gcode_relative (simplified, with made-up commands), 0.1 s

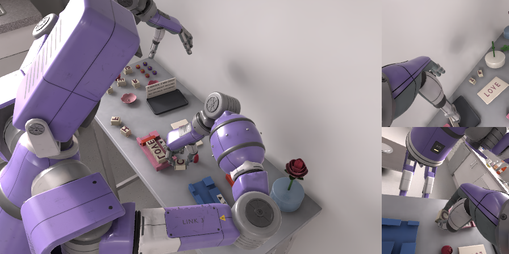R 384 -32 957, 0 1 -100, -84 54 1, 12, tips 15 28 124, 15 66 125, 6 45 63, -10 43 56. L 523 220 1133, 0 0 -100, -93 36 0, 96, tips 15 12 123, 21 -106 124, 4 -106 125, -13 -107 122. Base. Camera 48 -531 1718, 42 56 -72, 81 -59 1

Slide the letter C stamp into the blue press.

T1 G91 G1 X5.8 Y-16.5 Z-2.9 A0.0 B0.1 C5.7 S0.0
